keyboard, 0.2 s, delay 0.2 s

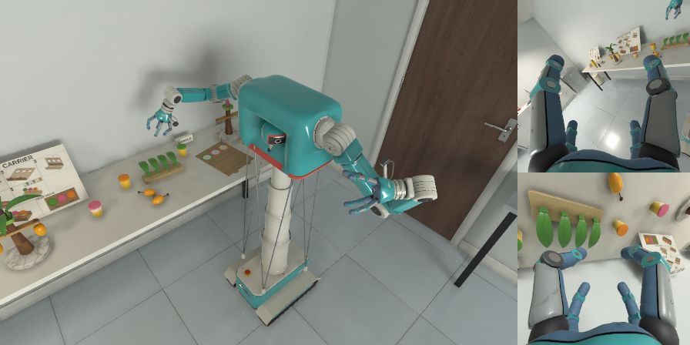R -508 864 1374, -49 86 -14, -86 -51 -10, 65, tips 0 -39 123, 40 0 123, 0 39 123, -40 0 123. L 290 642 694, -99 14 6, 3 -21 98, 126, tips 0 73 123, 73 0 123, 0 -73 123, -73 0 123. Base. Camera 1163, 1 64 77, 100 -2 0

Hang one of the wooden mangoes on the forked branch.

R> d3 f9 s46 i9 q9 j7
